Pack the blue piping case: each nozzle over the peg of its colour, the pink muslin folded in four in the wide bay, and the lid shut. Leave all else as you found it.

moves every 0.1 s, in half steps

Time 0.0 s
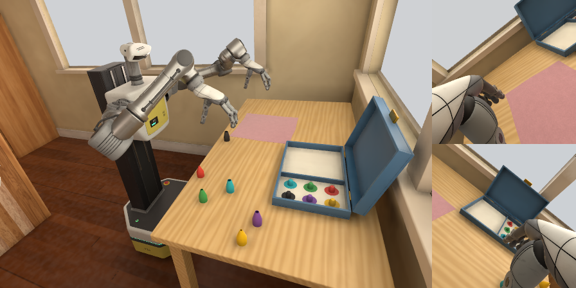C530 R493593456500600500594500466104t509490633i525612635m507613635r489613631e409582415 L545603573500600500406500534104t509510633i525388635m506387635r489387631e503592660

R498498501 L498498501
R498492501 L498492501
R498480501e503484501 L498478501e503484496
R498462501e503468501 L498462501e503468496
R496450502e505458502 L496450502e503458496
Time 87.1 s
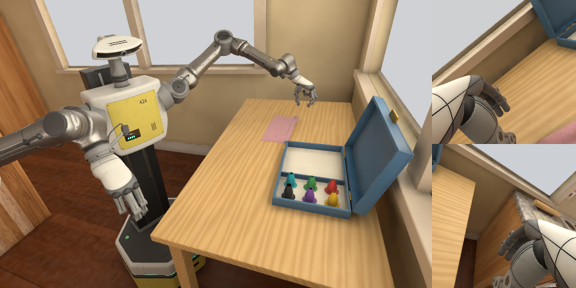C530 R437606364501600500566500425036t514524634i525577635m507577635r489543572e334569365 L604623550500600499410500543036t514476634i525424635m507423635r489457571e505545597

L504496580502492499500 B505485482
L504496575502494499500 B504486483
L504498575500494500500 B504486484
L505496574500494500500 B504486484
L504496568502494499500 B504487485
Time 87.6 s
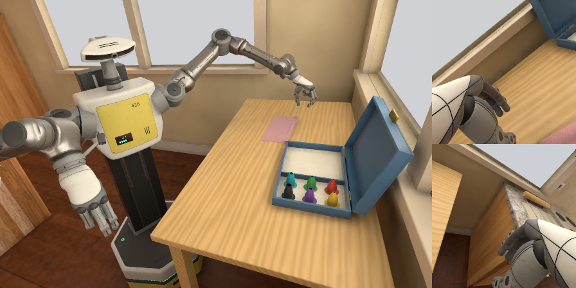C530 R421606353501600500560500420036t514524634i525577635m507577635r489543572e320569361 L604623550500600499410500543036t514476634i525424635m507423635r489457571e502543585

L503498562502494499500 B503488486
L502498560500494500500 B503489487
L502496555500496500500 B503489488
L502496551501496502500 B503490489
L501498545503496501500 B503491490
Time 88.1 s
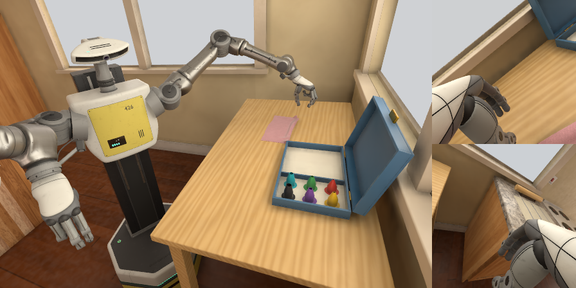C530 R410606347501600500556500417036t514524634i525577635m507577635r489543572e309569360 L604623549500600499410500543036t514476634i525424635m507423635r489457571e501543575

L500498538502496499500 B503493491
L501498536500496500500 B502494493
L503496530 B501495494
L501496522500498500500 B501495495
L498496517 B501496496
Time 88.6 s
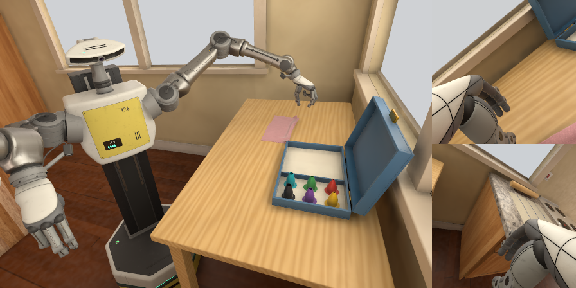C530 R404606343500600500554500416036t514524634i525577635m507577635r489543572e303569359 L604623549499600499410500543036t514476634i525424635m507423635r489457571e500544570

L498498513 B501498497
hold
L499498503
hold
hold
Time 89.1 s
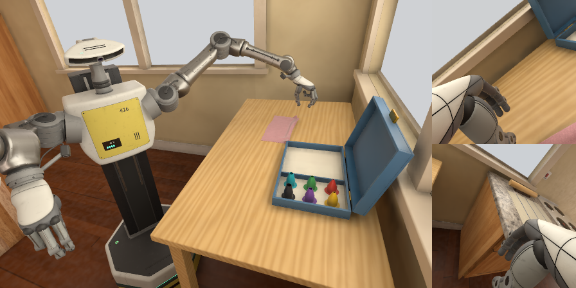C530 R403606343500600500554500416036t514524634i525577635m507577635r489543572e302569359 L604623549499600500410500544036t514476634i525424635m507423635r489457571e500544569

hold
hold
hold
L489498497500508500500
L482496492500520500500t499503500i500496500m500496500
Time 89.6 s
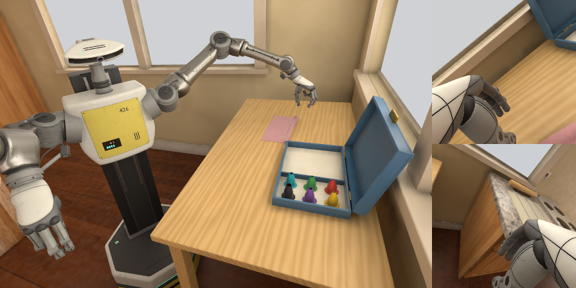C530 R403606342500600500554500416036t514524634i525577635m507577635r489543572e302569359 L604623548499600500411500545036t514476634i525424635m507423635r489457571e500544570

L476496488500530500500t499507500i500493500m500493500
L471498488500534500500t499508500i500492501m500492500
L470498486500538500500
L473496487498540501500i500497500
L472498485498540501500
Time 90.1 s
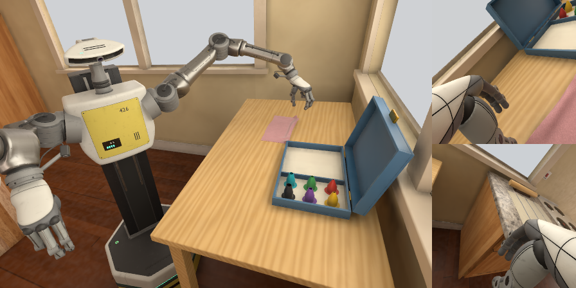C530 R403606342500600500554500416036t514524634i525577635m507577635r489543572e302569359 L597623545500600500430500571053t513484634i525415636m507414635r489457571e499546572

L472498485500538500500
L470498486500538500500
L469498485499540503500
L469496485499540503500
L470498486500540500500
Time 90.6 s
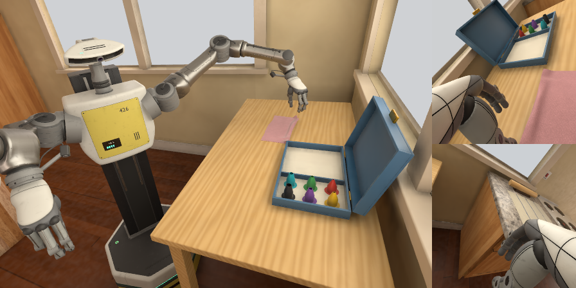C530 R403606342500600500554500416036t514524634i525577635m507577635r489543572e302569359 L590623541500600500459500591053t513484634i525414635m507414635r489457571e500549573

L469498485500540500500
L469496485501540502500
L470498486499538503500
L471498484499538503500
L469498485500540500500
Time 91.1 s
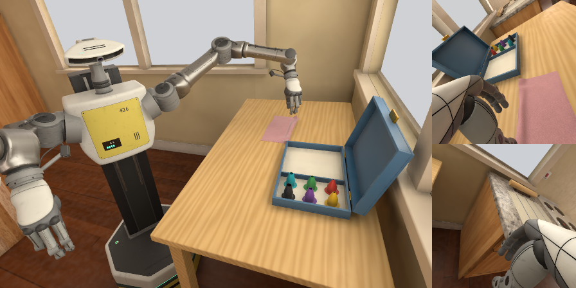C530 R403606342500600500554500416036t514524634i525577635m507577635r489543572e302569359 L582623537500600500495500600053t513484634i525414635m507414635r489457571e502551571

L470498486500540500500
L470498486501538502500
L473498487501538502500
L473498487501538502500
L472498485500536500500
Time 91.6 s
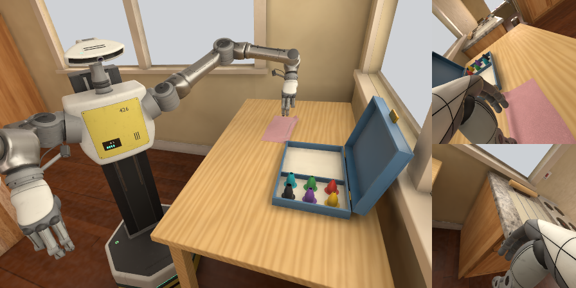C530 R403606342500600500554500416036t514524634i525577635m507577635r489543572e302569359 L575623533500600500531500595053t513484634i525414635m507414635r489457571e505552569

L476498488500528500500
L482496492500518500500
L491498496499510503500
hold
L498498501500500500500
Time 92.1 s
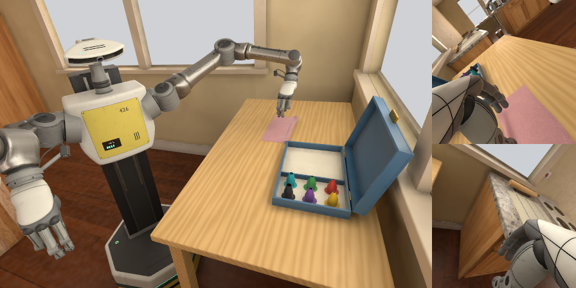C530 R403606342500600500554500416036t514524634i525577635m507577635r489543572e302569359 L572623531499600500545501589053t513484634i525414635m507414635r489457571e506552568

hold
hold
hold
hold
L496498500
L493498499
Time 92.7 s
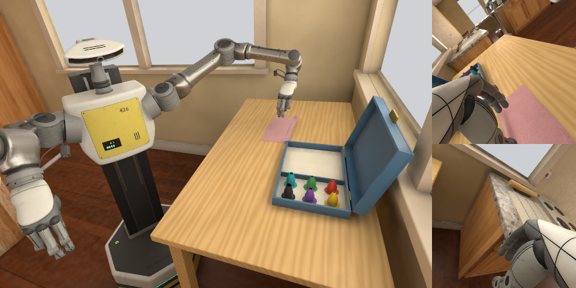C530 R403606342500600500554500416036t514524634i525577635m507577635r489543572e302569359 L572623531500600500545500589053t513484634i525414635m507414635r489457571e505552568

L495496498
hold
hold
hold
L495520507500498500500
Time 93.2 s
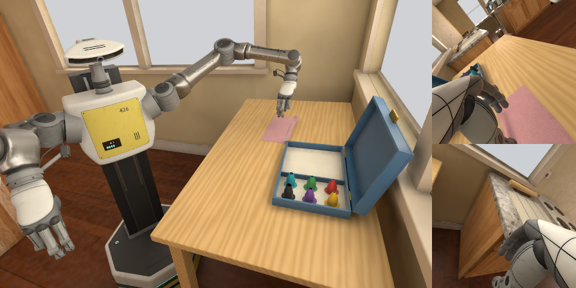C530 R403606342500600500554500416036t514524634i525577635m507577635r489543572e302569359 L572623531500600500545500589053t513484634i525414635m507414635r489457571e505552568

L496544514500496500500
L497564515500496500500
L497574515
L497566511500498500500
L497548504
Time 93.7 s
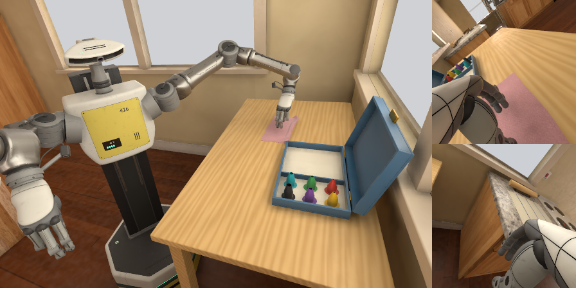C530 R403606342500600500554500416036t514524634i525577635m507577635r489543572e302569359 L571641534499600500542501591053t513484634i525414635m507414635r489457571e509554565

L496534500
L496526500
L498512501
L498506501
hold
hold
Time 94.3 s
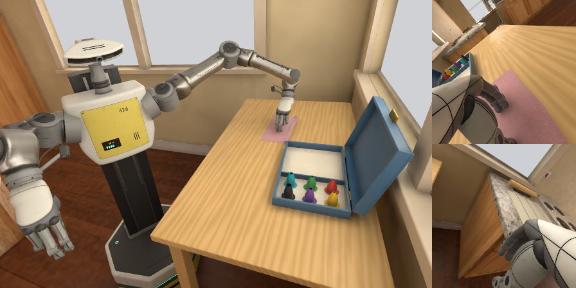C530 R402606342501600500554500416036t514524634i525577635m507577635r489543572e302569359 L571645534500600500542500591054t513484634i525414635m507414635r489457571e510556564

L498508501t500497500i500502500m500501500
Lt501494500i500505500m500505500
L500506500
Li500505500m500505500
L498504501498500501500t501495500i500505500m500505500
Lt501495500i500505500
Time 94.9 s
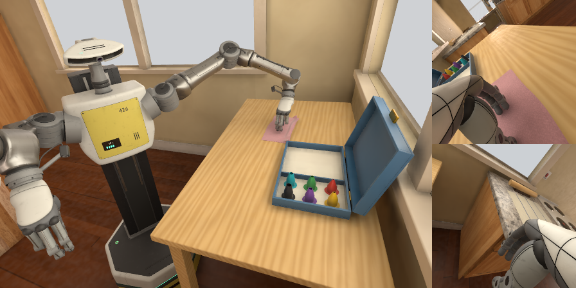C530 R402606342501600500554500416036t514524634i525577635m507577635r489543572e303569358 L571645534500600500542500591047t513482634i525418635m507419635r489457571e510556564

Li500505500m500504500
Lt501494500i500505500m500504500
Li500505500m500504500
Lt501494500i500505500m500504500
Lt501493500i500505500m500504500
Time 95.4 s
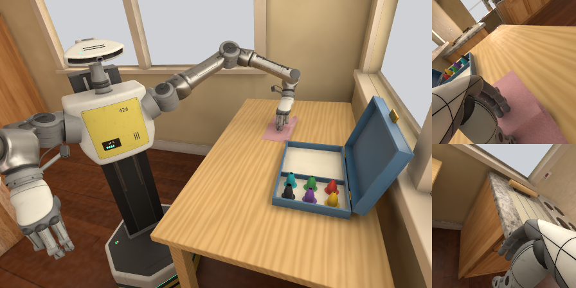C530 R403606342501600500554500416036t514524634i525577635m507577635r489543572e303569359 L571645534500600500542500591037t514480635i526425636m507427635r489457571e510556564

Li500505500m500504500
L497506499t501492499i500506500m500505500
Lt501492499i500506500m500505500
L497504499i500506500m500505501
L498502501t501495500i500506500m500505500
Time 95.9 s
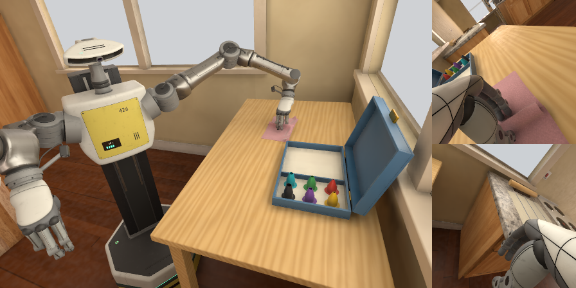C530 R402606342501600500554500416036t514524634i525577635m507577635r489543572e302569359 L571645533500600499542501591022t515472634i526433636m507434635r489457571e510556564

L499500503t501496500i500506500m500505500
L499498503t501496500i500506499m500506499
Lt501495500i500507499m500505500
Lt501495500i500506500m500505500
Lt501495500i500504500m500505500
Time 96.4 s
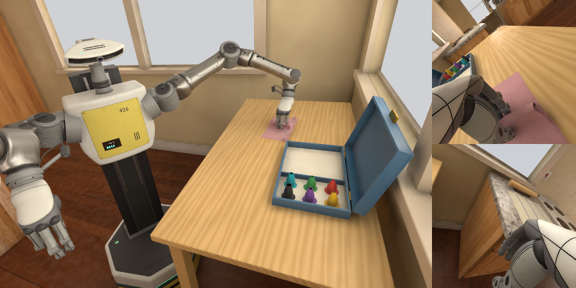C530 R403606342500600500554500416036t514524634i525577635m507577635r489543572e302569359 L571645534499600499542501591008t516466634i526442636m507442635r489457571e510556564

Lt501495500i500505500m500505500
Lt501494500i500506499m500505500
Lt501494500m500505500
Lt501496499i499503499m500502499
Lt501488497i498505498m499505497r500500499
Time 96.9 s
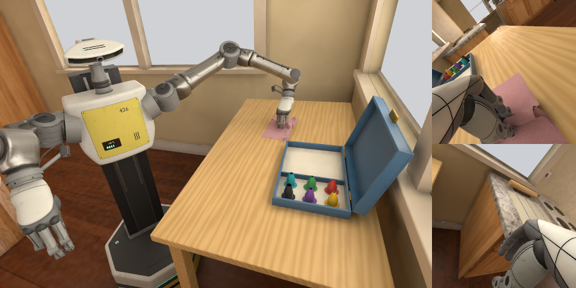C530 R403606342500600500554500416036t514524634i525577635m507577635r489543572e302569359 L571644534499600499542501591001t516464636i527447635m508446636r489457571e510555564

Lt502480494i497508497m498509496r500500497
Lt503474491i496510496m498512494
Lt503474491r500500497
Lt503475491r500500497
Lt503475491i497510496r500500497
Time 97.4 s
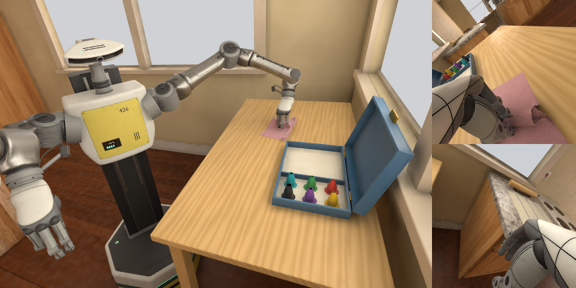C530 R403606342500600500554500416036t514524634i525577635m507577635r489543572e302569359 L571644534499600499542501591000t516463635i525449635m506447636r489457568e510555564

L497492499t503475491r500500497
L497480499t503475491r500499497
L498464501t503475491r500499497
L496448502t503475491r500499497
L496428500t503475491
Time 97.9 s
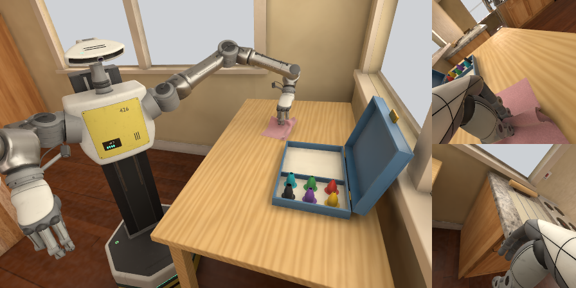C530 R403606342500600500554500416036t514524634i525577635m507577635r489543572e302569359 L571638534499600499542501591000t516463635i525449635m506448636r489455562e508554566

L497408499t503475491r500499498
L497396499t503475491
L497392499502500499500t503475491r499498499
L494398494502498499500t503475491
L492408484501492502500t503475491
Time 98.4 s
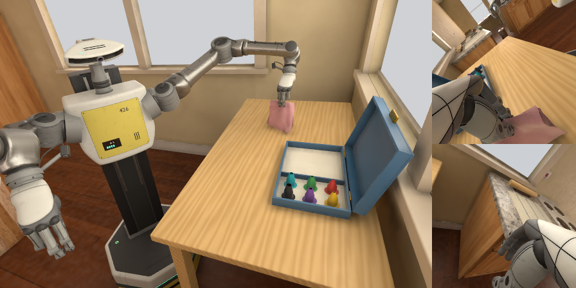C530 R403606342500600500554500416036t514524634i525577635m507577635r489543572e302569359 L571612533500600500542500591000t516463635i525449635m506448636r489453560e502550571

L489432470501482502500t503475491
L486462460500472500500t503475491e479496520
L482482453500464500500t503475491
L482490449497462499500t503475491
L481494447497462499500t503475491
